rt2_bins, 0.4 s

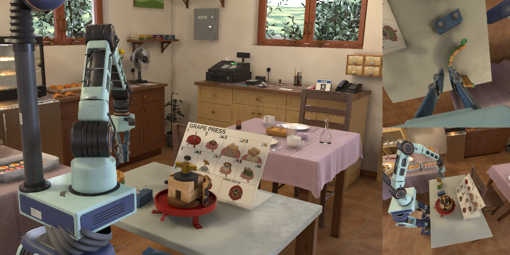R 437 300 150, 0 -1 -100, -100 0 0, 16. Base. Camera -727 -914 674, 78 58 -23, 60 -80 1

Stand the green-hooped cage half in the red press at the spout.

0 125 144 113 128 128 128 225 128 128 128
